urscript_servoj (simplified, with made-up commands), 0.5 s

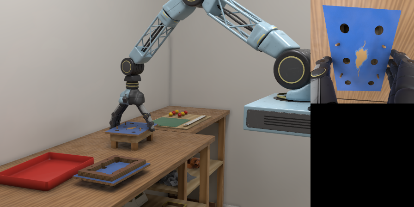R joints 9 51 2 86 -2 43 -17, 820 -106 84, 1 1 -100, 98 18 2, 152, tips 0 -99 172, 30 87 178, 0 87 178, -30 87 178. Torso joints 527. Camera -265 1536 495, 50 -85 -15, -86 -50 0
servoj([0.1658, 0.8920, 0.0366, 1.4928, -0.0272, 0.7437, -0.3033])
rq_move(0)
set_thumb([0.000, -0.099, 0.172])
set_index([0.030, 0.087, 0.178])
set_middle([0.000, 0.087, 0.178])
set_ring([-0.030, 0.087, 0.178])
set_torso([0.527])

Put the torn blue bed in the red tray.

servoj([0.1660, 0.8856, 0.0371, 1.4940, -0.0268, 0.7477, -0.3036])
rq_move(16)
set_thumb([0.000, -0.087, 0.178])
set_index([0.030, 0.077, 0.179])
set_middle([0.000, 0.077, 0.179])
set_ring([-0.030, 0.077, 0.179])
